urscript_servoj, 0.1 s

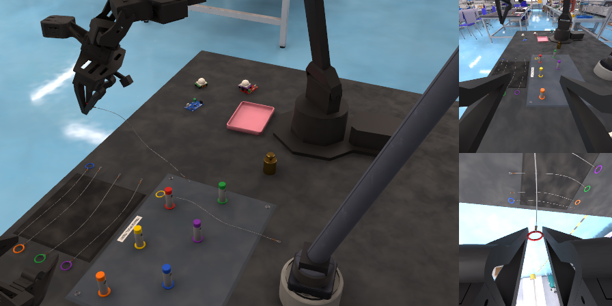R joints 43 15 78 -10 63 39, 460 -140 198, 41 16 -90, -15 98 11, 18. L joints 17 4 120 79 70 56, 357 183 180, -9 -93 -35, -99 12 -6, 66. Camera -17 511 677, 23 -76 -61, -96 -30 0
servoj([0.7527, 0.2635, 1.3673, -0.1810, 1.0941, 0.6721]) # right
rq_move(184) # right
servoj([0.2978, 0.0773, 2.0934, 1.3790, 1.2132, 0.9730]) # left
rq_move(0) # left

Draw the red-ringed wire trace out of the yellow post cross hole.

servoj([0.7080, 0.3526, 1.3707, -0.1691, 1.0059, 0.6459]) # right
rq_move(190) # right
